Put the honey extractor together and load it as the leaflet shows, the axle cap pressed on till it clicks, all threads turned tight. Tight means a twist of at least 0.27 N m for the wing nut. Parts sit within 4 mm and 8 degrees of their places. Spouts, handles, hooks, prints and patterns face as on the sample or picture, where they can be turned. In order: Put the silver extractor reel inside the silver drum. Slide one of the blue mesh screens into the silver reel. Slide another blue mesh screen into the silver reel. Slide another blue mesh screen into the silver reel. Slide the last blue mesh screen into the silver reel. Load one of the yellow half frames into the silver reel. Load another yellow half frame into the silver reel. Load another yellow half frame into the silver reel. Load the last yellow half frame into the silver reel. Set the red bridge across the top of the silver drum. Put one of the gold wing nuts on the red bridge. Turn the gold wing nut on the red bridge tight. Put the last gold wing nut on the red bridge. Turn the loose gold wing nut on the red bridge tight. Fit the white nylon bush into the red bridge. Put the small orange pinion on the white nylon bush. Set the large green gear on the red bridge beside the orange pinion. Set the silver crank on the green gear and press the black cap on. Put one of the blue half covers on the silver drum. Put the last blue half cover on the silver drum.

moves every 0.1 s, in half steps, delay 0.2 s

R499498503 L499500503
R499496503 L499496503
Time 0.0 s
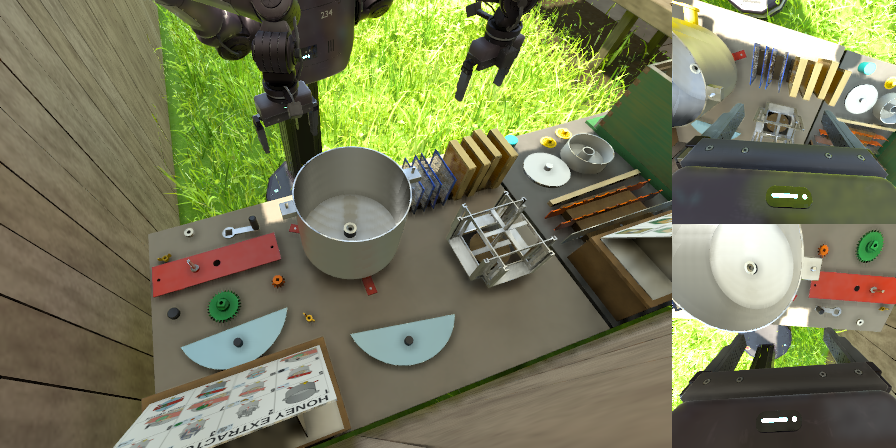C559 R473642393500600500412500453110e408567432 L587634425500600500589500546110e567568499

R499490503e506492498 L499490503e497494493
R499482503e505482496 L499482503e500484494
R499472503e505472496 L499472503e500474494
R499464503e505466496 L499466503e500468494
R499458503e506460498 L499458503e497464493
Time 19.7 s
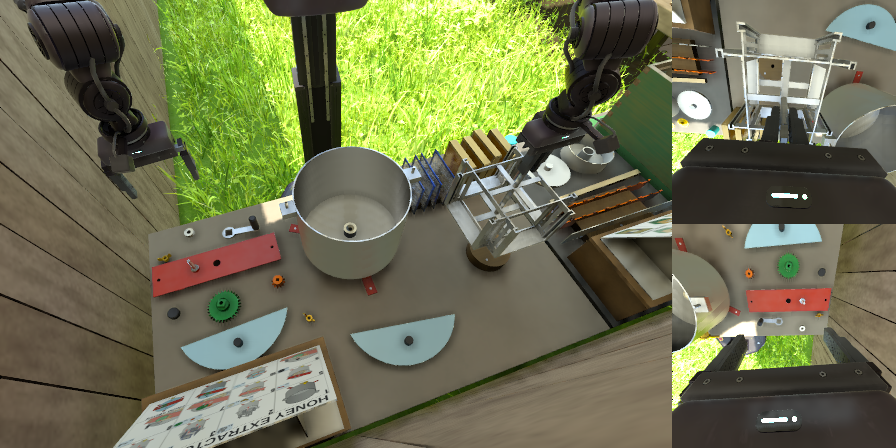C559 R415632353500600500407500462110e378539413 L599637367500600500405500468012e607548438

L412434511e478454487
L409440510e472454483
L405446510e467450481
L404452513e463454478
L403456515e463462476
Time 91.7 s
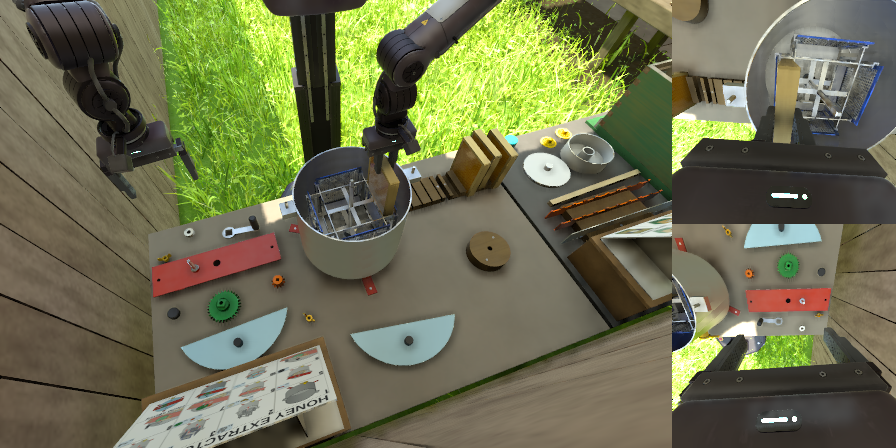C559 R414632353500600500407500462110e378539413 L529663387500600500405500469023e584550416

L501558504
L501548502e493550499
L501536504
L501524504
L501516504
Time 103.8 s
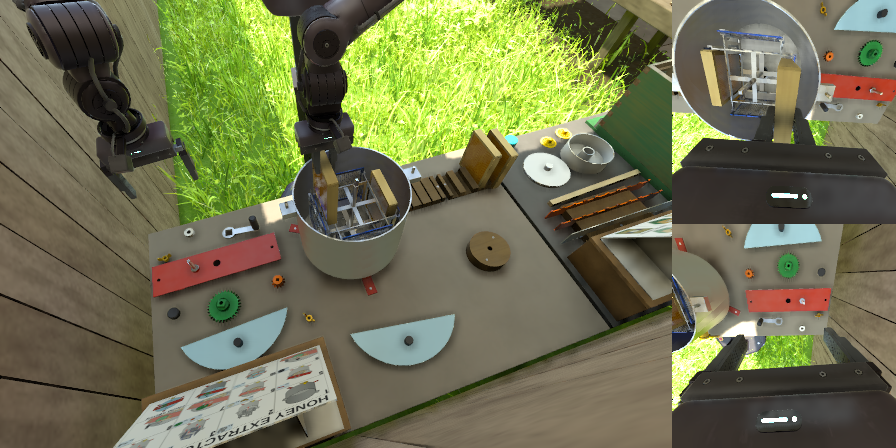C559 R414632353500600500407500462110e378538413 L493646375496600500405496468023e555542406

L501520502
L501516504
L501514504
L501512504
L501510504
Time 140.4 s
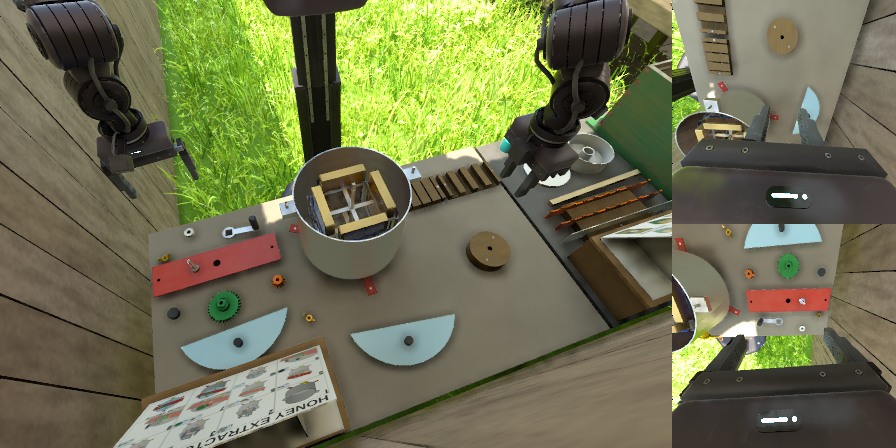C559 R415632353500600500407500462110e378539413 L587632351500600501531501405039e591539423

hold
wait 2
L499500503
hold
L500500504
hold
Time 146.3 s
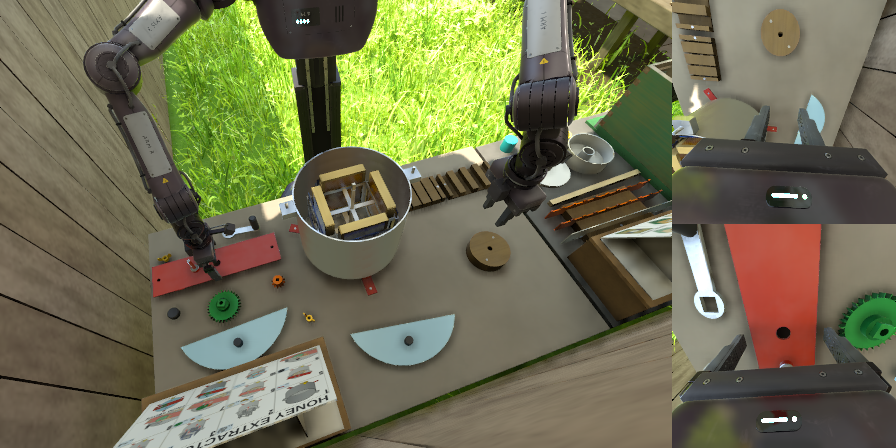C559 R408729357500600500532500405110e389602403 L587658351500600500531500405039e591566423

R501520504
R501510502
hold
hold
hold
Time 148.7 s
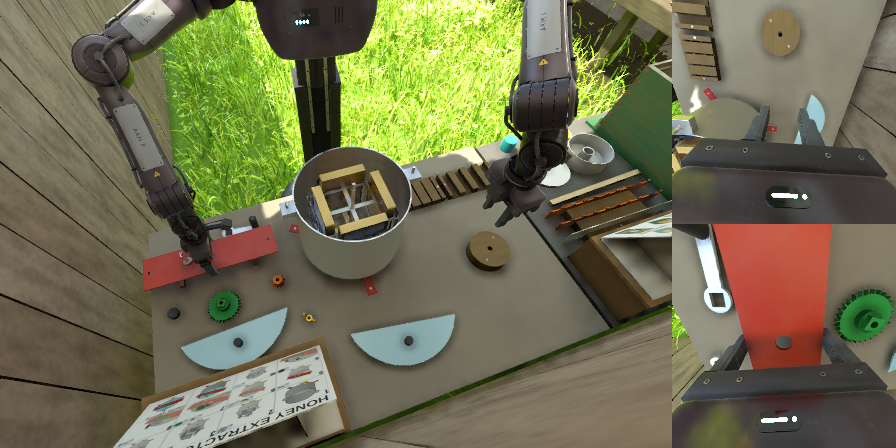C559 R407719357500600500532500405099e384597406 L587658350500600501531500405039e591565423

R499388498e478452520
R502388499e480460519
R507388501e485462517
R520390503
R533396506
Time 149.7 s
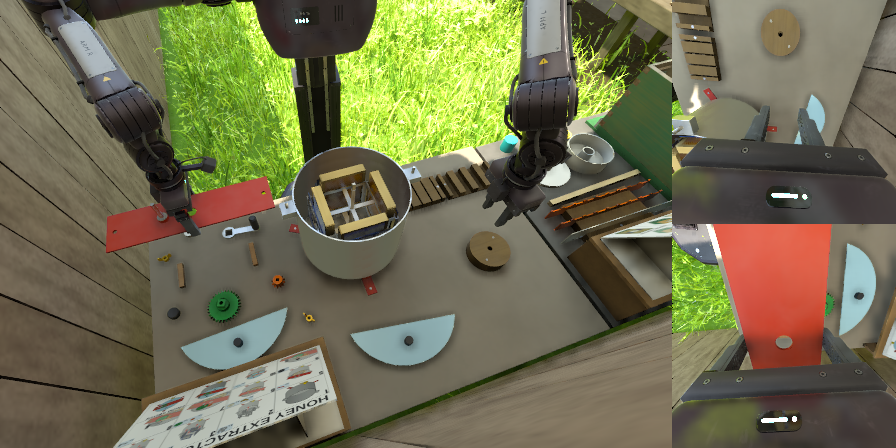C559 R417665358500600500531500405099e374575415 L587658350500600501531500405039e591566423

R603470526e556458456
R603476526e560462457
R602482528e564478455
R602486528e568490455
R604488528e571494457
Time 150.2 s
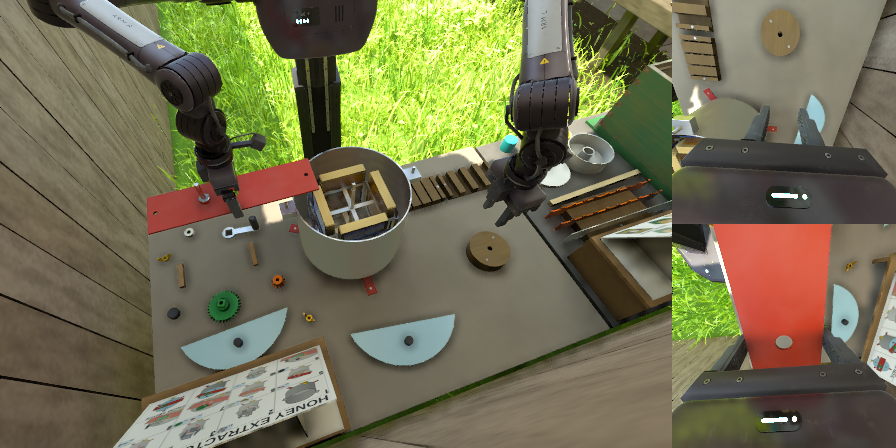C559 R444656364500600500531500405099e386564405 L587658350500600500531500405039e591566423

R604492528e583484460
R602494528e588476467
R600494529e592484472
R602498528e593498474
R600502529e594506477
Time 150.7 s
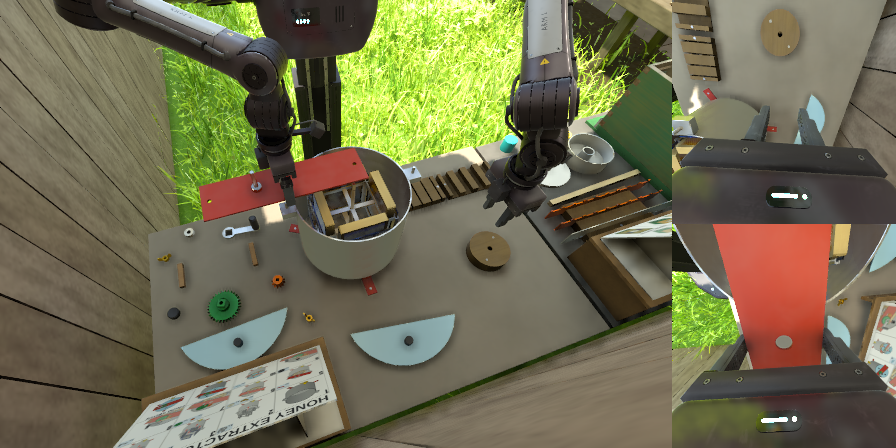C559 R473655371500600500531500405099e407560394 L587658350500600500531500405039e591566423

R597504528e593510484
R591508528e589514490
R581510524e579516494
R556514516e559516498
R530516512e539514500
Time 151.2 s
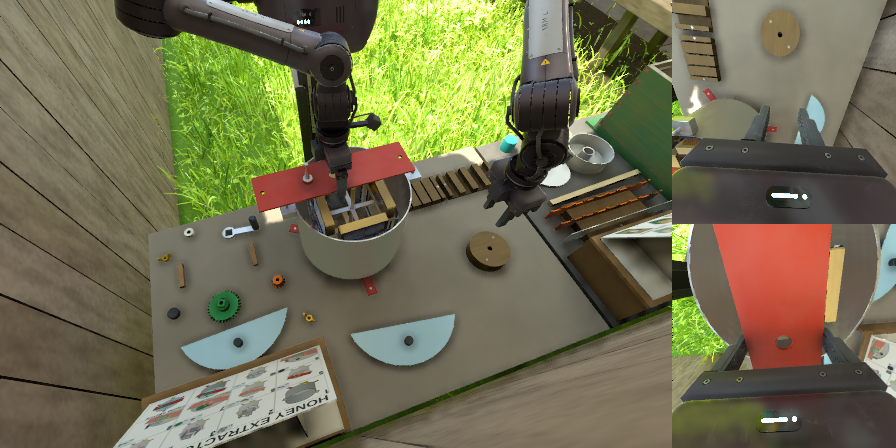C559 R501658378500600500532501405099e432562389 L587658350500600500531500405039e591566423

R509514505
R499510503
hold
hold
hold
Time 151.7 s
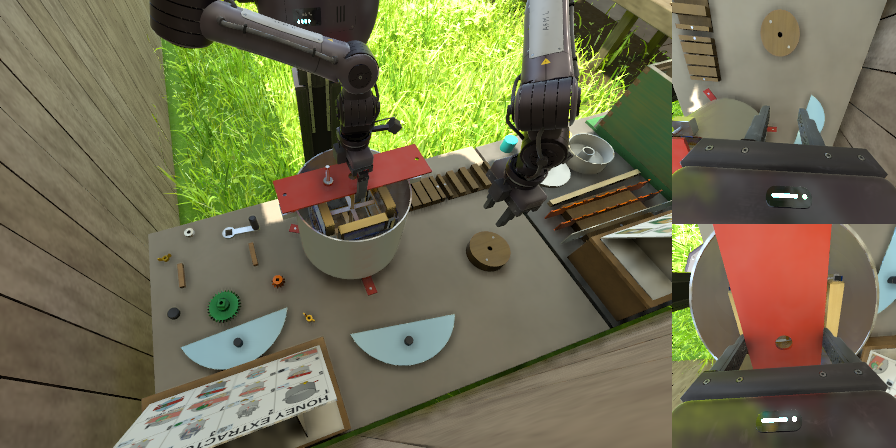C559 R510664381500600500532500405099e441566388 L587658350500600500531500405039e591566423

hold
R496494501
R494494500
R492494501
hold
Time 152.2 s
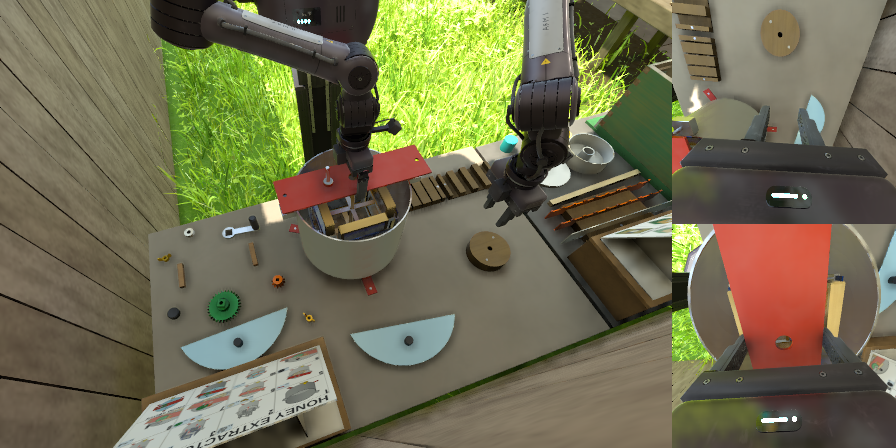C559 R510664381500600500532500405099e441566388 L587658351500600500531500405039e591566423

hold
hold
R503496497498500501500
R506498489
R505496491
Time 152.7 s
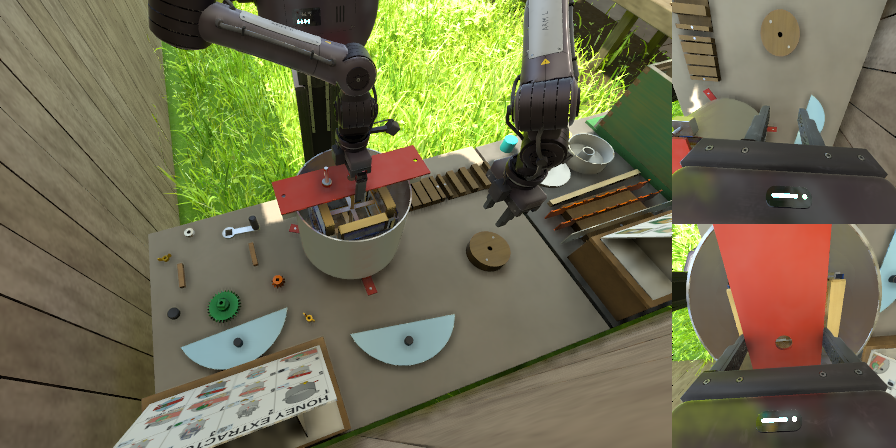C559 R509664381500600500532500405099e441566388 L587658350500600500531500405039e591566423

hold
hold
hold
hold
hold
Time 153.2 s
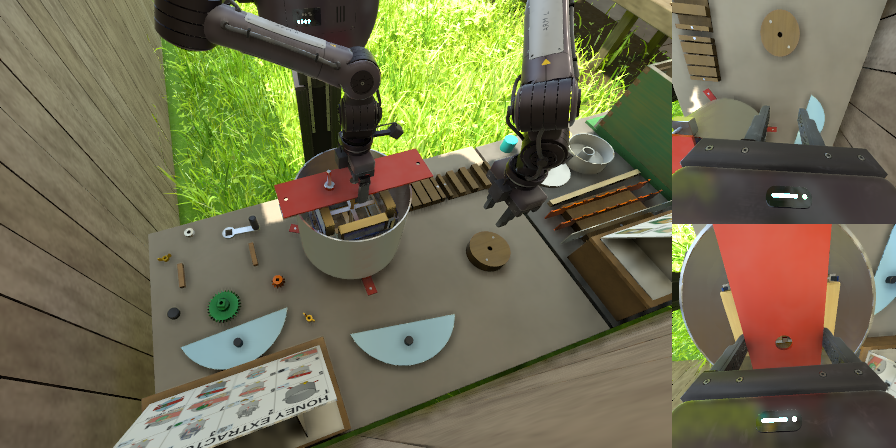C559 R511665379500600500532500405099e443566388 L587658350500600501531500405039e591566423

R499492503
hold
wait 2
R497496503
R497500503
R497504503
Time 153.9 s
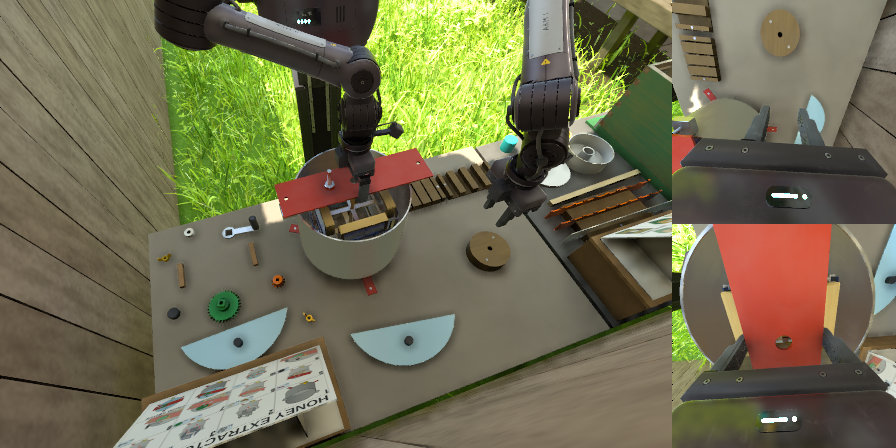C559 R511664379500600500532500405099e443566388 L587658350500600500531500405039e591566423

R496504501
R495502504
R493498509
R492496512
R492496512
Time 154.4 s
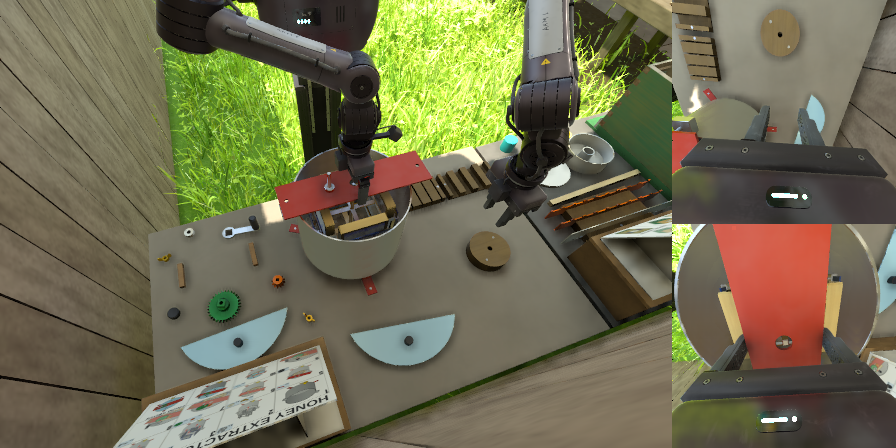C559 R511667379500600500532500405099e443568388 L587658350500600500531500405039e591566423

R492496512
R493496514
R495496509
R498498501
R501502497
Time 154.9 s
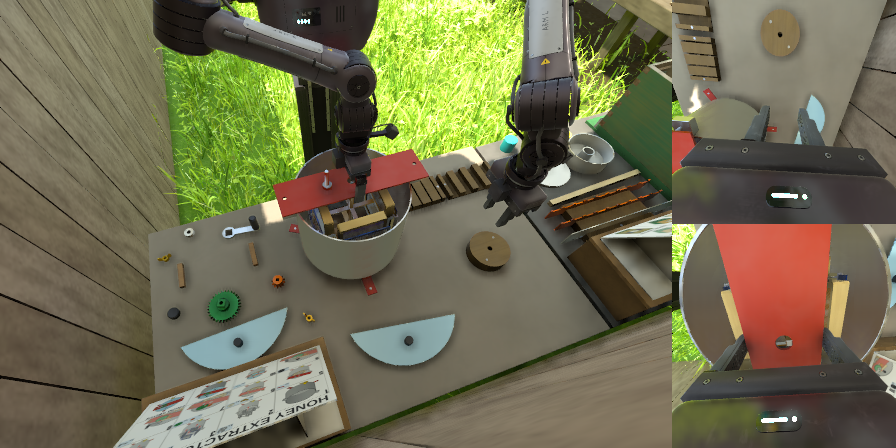C559 R509668382500600500532500405099e441568388 L587658350500600500531500405039e591566423

R500504500
R498504501
R499502503
R497504503
R497504503
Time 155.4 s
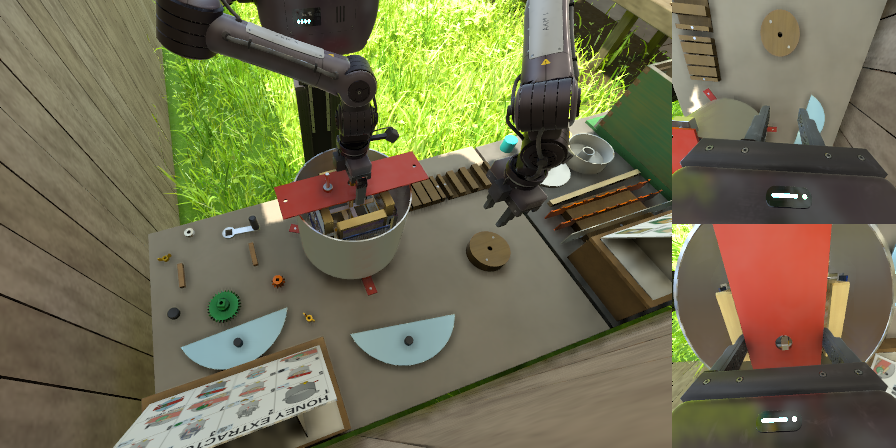C559 R510670381500600500532500405099e442570388 L587658350500600500531500405039e591566423

R497504503
R499504503
R499504503
R497504503
R497504503
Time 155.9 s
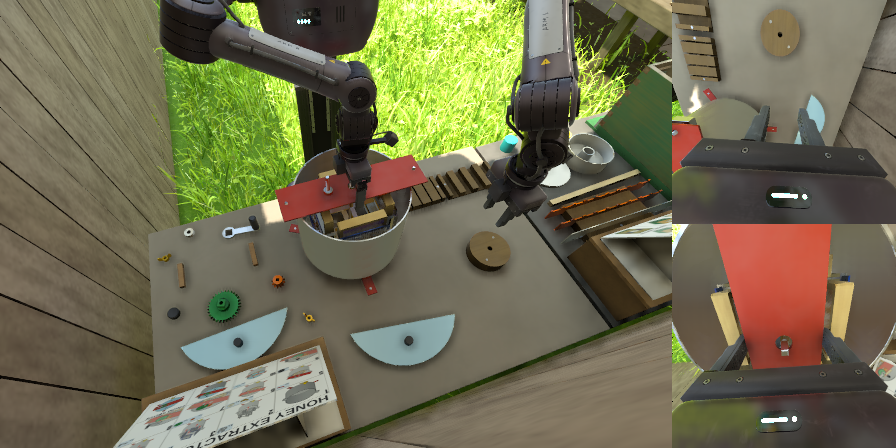C559 R510673381500600500532500405099e443571387 L587658350500600500531500405039e591566423

R497504503
R497502503
hold
hold
hold
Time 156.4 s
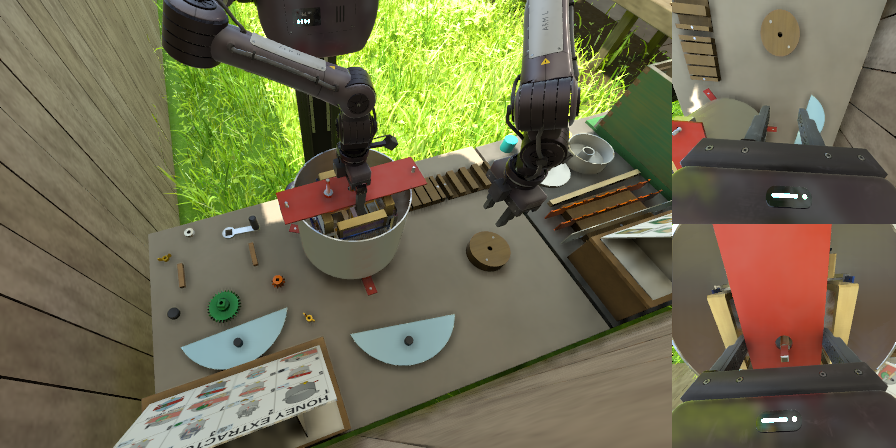C559 R510675381500600500532500405099e443573387 L587658351500600500531500405039e591566423

R498494501500500500500
hold
hold
R497494503
hold
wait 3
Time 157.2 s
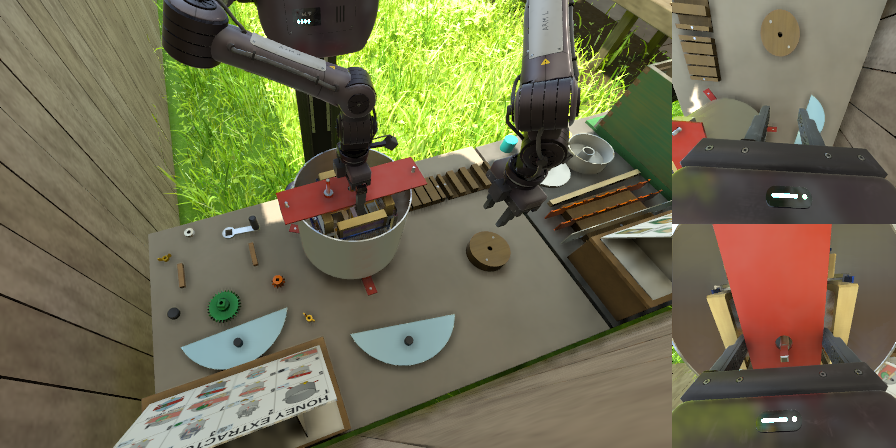C559 R510675381500600500532500405099e443573387 L587658350500600500531500405039e591566423

R498492501500500500511
R498498501
hold
R497498503
hold
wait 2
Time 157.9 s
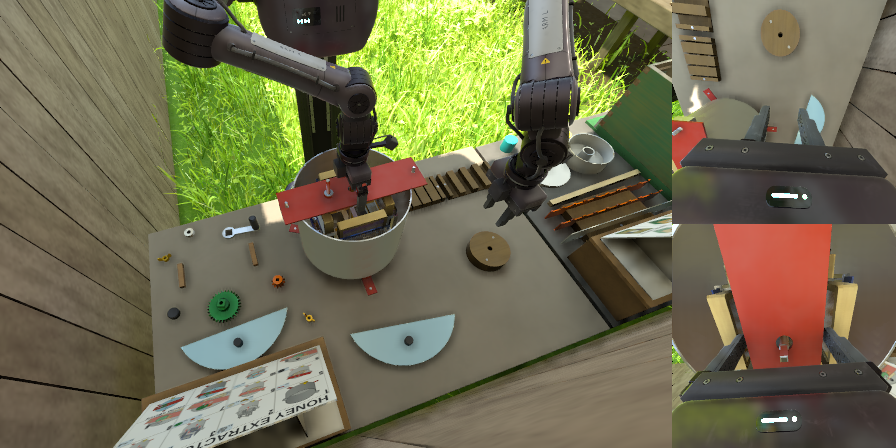C559 R510675381500600500532500405110e443573387 L587658351500600500531500405039e591566423

hold
R497480503500500500460
R495462504498500501460
R487456499497500499460
R473456491500498500500
R447458480502490499460
R422464471500480500469
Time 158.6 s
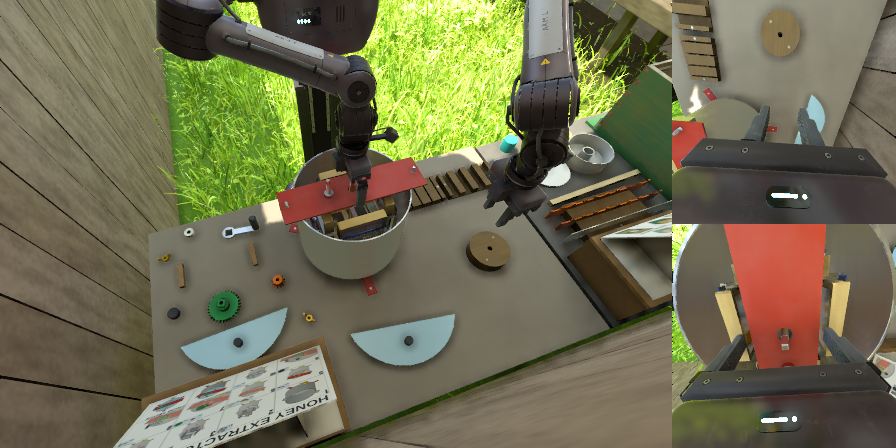C559 R509669381500600499532499405103e441569388 L587658351500600500531500405039e591566423

R403476468500476500500e420470510
R396484471500474500500
R393492476500472500500
R394498478500472500500
R395506479501472502500e426494525
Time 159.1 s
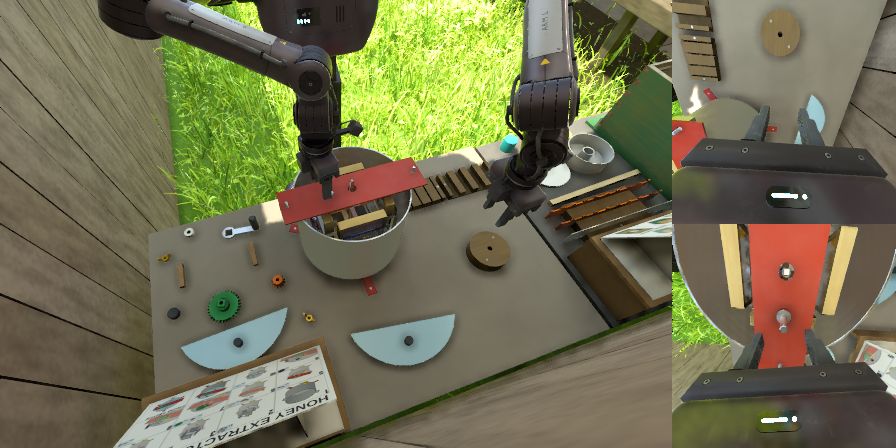C559 R487661373500600500548499413058e421562390 L587658350500600500531500405039e591566422

R393510480501470502500e434494529
R394514482500468500500e433500531
R393518487500468500500e429518533
R394522488498468501500e430532534
R394526488498466501500e436544534
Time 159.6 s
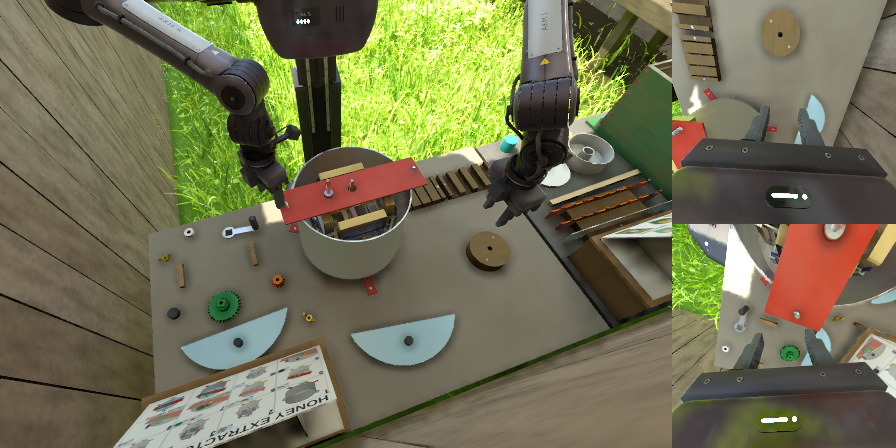C559 R458663367500600500571500430058e398560398 L587658351500600500531500405039e591566423

R397530490500466500500e441540536
R398534491500466500500e448540538
R398536493499466503500e457536537
R402538496499466503500e464536534
R404540497500466500500e467536535
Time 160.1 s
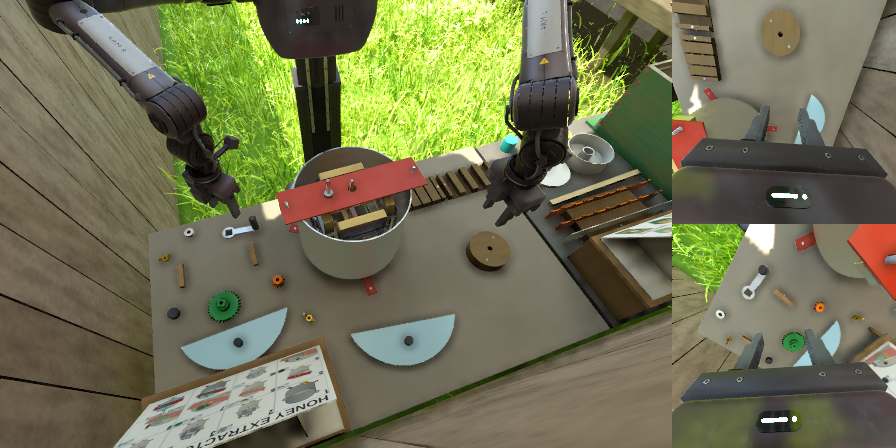C559 R429671363501600500590499456058e379571410 L587658351500600500531500405039e591566422

R402544498500466500500e475534529
R405548499498466501500e480532525
R408550500498466501500e486526519
R410556501500468500500
R415560502500470500500
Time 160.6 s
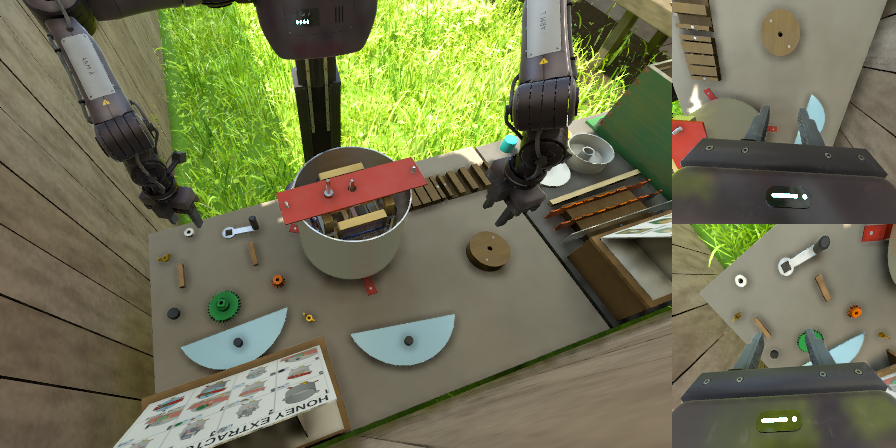C559 R401683362500600500599500487058e370580421 L587658351500600500531500405039e591566423

R417564503498470501500e503528497
R422570505498470501500
R429576505498472501500
R439578503498472501500e522542474
R455578505498476501500
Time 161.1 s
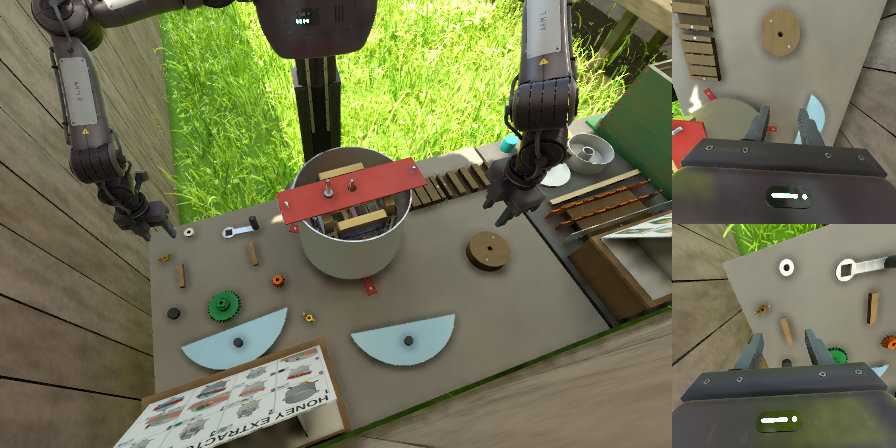C559 R377702362500600500599500516058e369587422 L587658351500600500531500405039e591566422

R472570505498482501500
R486550503498488501500
R497530503500492500500
hold
R501500502
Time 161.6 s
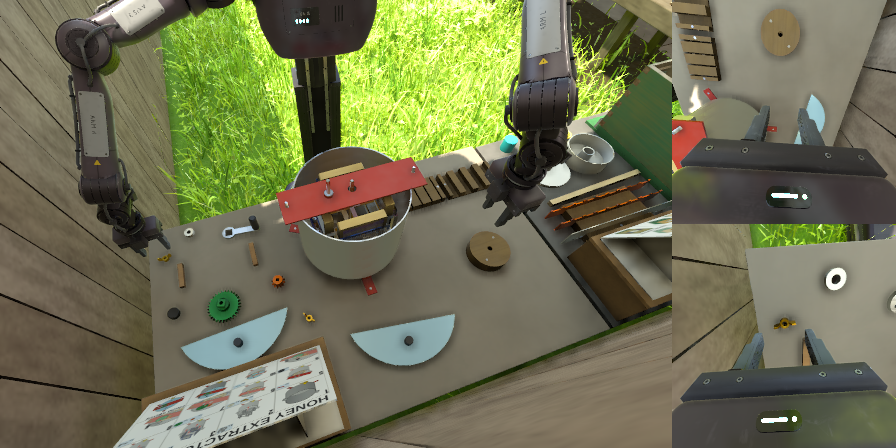C559 R365722363500600500594500535058e375598416 L587658350500600500531500405039e591566422

hold
R503498503
R503500503498498501500
R503508501498490501500
R505520502500482500500
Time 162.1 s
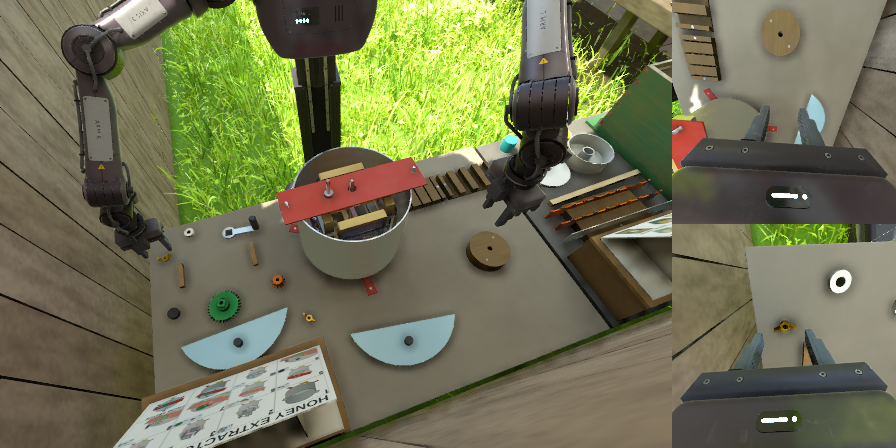C559 R365724363500600500593500537058e376599415 L587658351500600500531500405039e591566422

R505530502500484500500
R503536503501490502500
R501532504
R501522502498498501500
R501510502 L501498504
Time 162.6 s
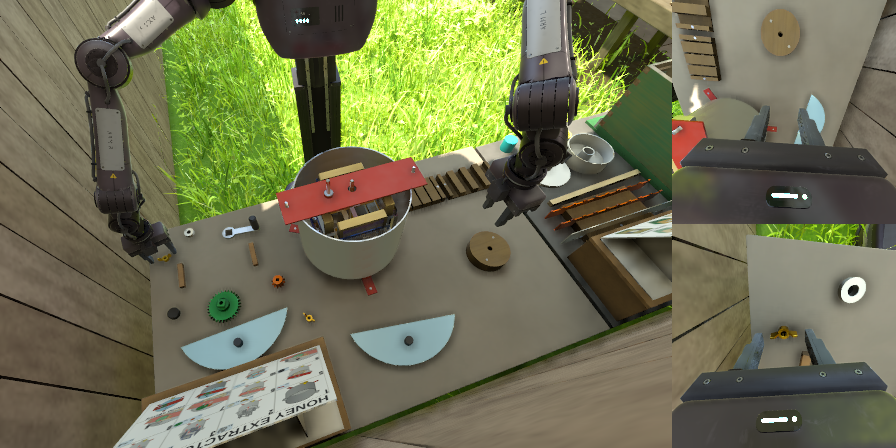C559 R366732363500600500588500548058e380604412 L587658350500600500531500405039e591566422

hold
hold
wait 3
R503496503
hold
hold
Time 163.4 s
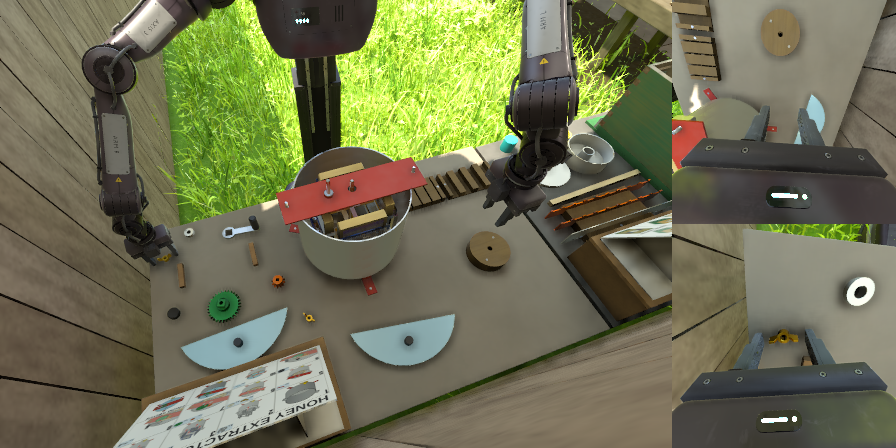C559 R366734363500600499588501548058e381607412 L587658350500600500531500405039e591566422

hold
R501498502500500500460
R501498502500500500460
R503496501500500500460
hold
R501498504500500500460
R501498504500500500490
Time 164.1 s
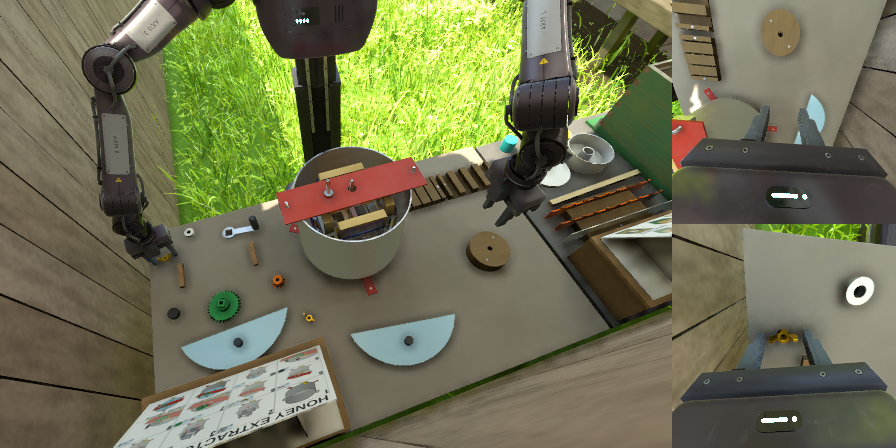C559 R366734363500600500588500548045e381606412 L587658350500600500531500405039e591566422

R501498504500500500490
R501498502500500500490
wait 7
R501498504
hold
hold
R506474504500496500500
R512446504500492500500
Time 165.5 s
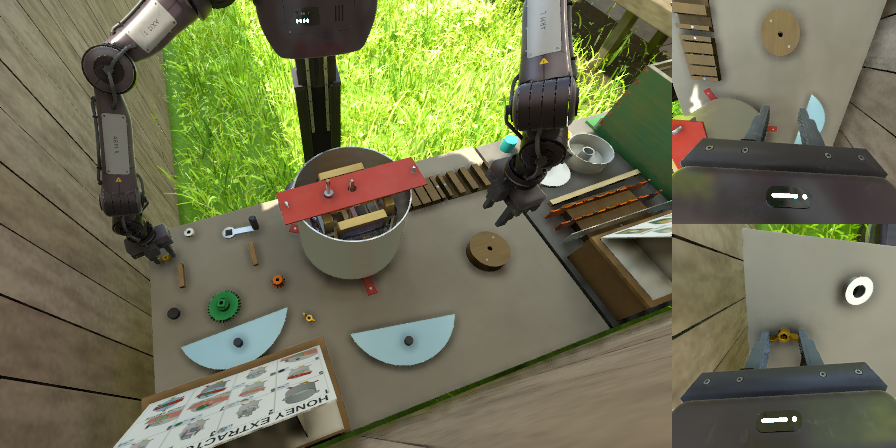C559 R366734363500600500588500548038e381606412 L587658350500600500531500405039e591566422

R527424502500486500500e467450520
R543412504500480500500
R556408506500478500500
R567412506502476499500
R572418503502474499500
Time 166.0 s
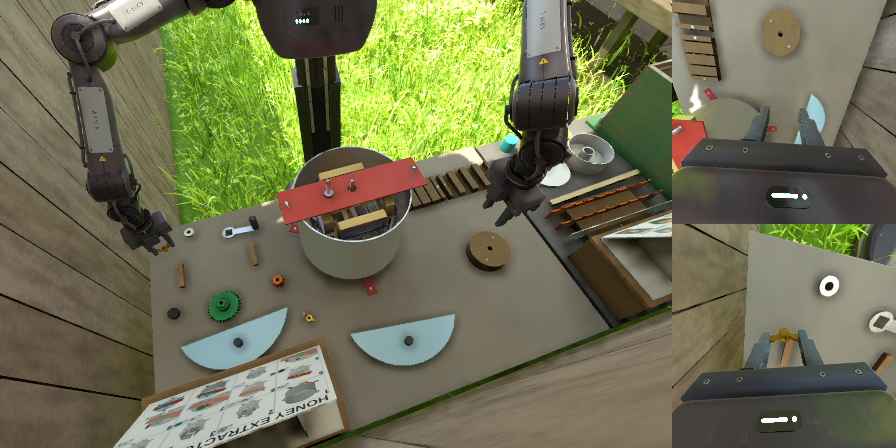C559 R373717363500600499581501559038e373595417 L587658351500600500531500405039e591566422

R575422505500474500500
R578426506500474500500
R582428506502474499500
R584430505502472499500
R586432505500472500500
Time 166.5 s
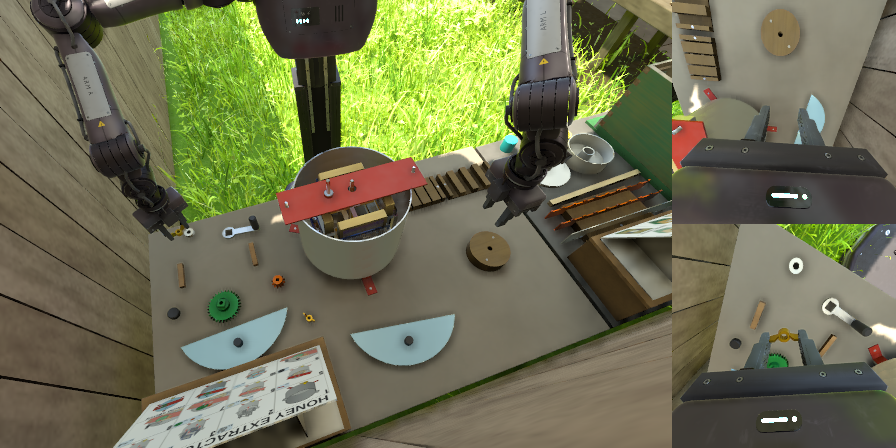C559 R391697364500600499566501576038e368586423 L587658350500600501531500405039e591566422

R588434506500472500500e520476468 Le493504494
R589436507500472500500
R588438506500472500500
R591442507502472499500
R593444506502472499500
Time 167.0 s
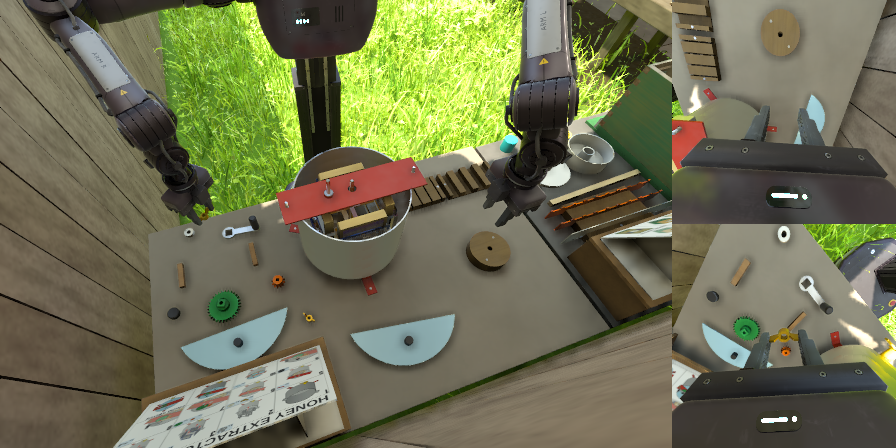C559 R418676365500600499540501592038e371580418 L587658350500600500531500405039e591566422

R595446505500472500500e553458449
R595450507500474500500e562442450
R595452507500476500500e571450450
R599458506500476500500e574460453
R599466506500476500500e580458457
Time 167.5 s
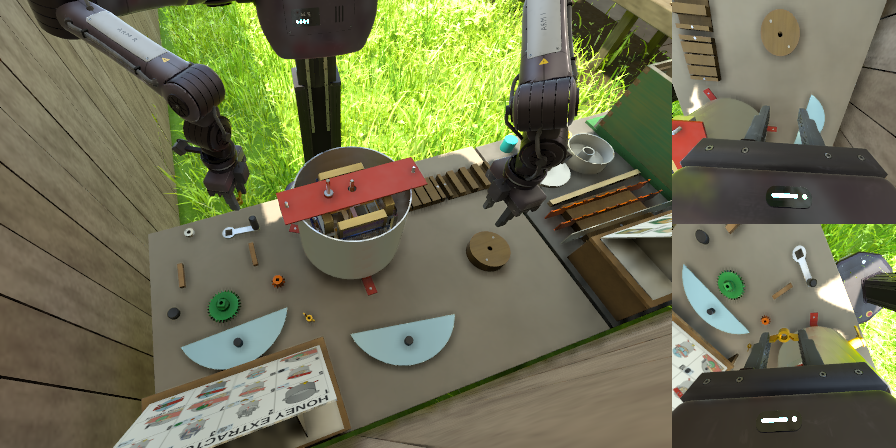C559 R441663366500600499517500599038e383570406 L587658350500600500531500405039e591566422

R587482506502480499500e578466464
R571498506501486497500
R547514505499490498500
R522524502499492498500
R507524501
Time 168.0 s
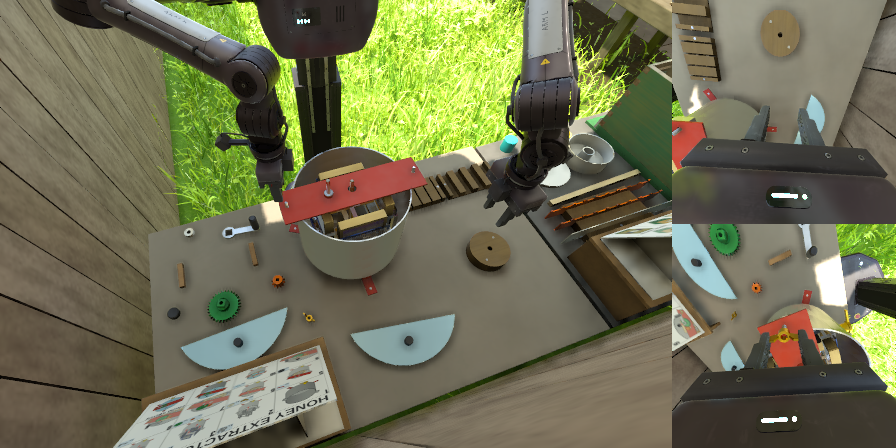C559 R468657367500600500496500600038e403561396 L587658351500600500531500405039e591566422

R499518503
R497510503
hold
hold
hold
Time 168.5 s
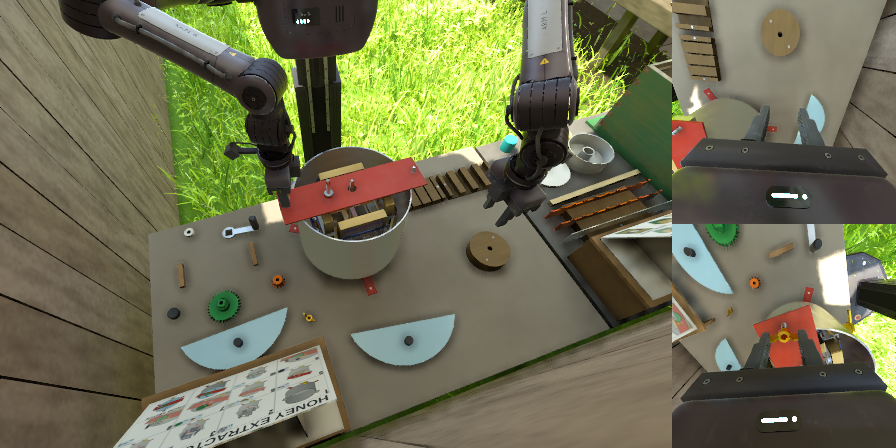C559 R470662367501600500494500600038e406564394 L587658350500600500531500405039e591566423

hold
R498498501
R496498501
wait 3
R499502503
R498506501
R496508501
